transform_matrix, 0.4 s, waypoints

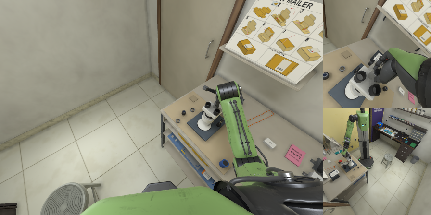R 515 -356 259, 1 -1 -100, 72 -70 1, 8, tips 7 31 125, 22 63 126, 7 44 70, -10 41 62. Base. Camera 122 -8 822, 57 -6 -82, -11 -99 0
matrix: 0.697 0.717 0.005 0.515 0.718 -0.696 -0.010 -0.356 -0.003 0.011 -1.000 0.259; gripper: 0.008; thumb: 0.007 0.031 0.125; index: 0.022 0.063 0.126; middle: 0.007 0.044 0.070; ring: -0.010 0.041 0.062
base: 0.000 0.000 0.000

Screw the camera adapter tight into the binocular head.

matrix: 0.698 0.716 0.003 0.515 0.716 -0.698 -0.012 -0.356 -0.007 0.011 -1.000 0.259; gripper: 0.000; thumb: 0.017 0.035 0.123; index: 0.016 0.059 0.123; middle: 0.007 0.044 0.069
base: 0.000 0.000 0.001
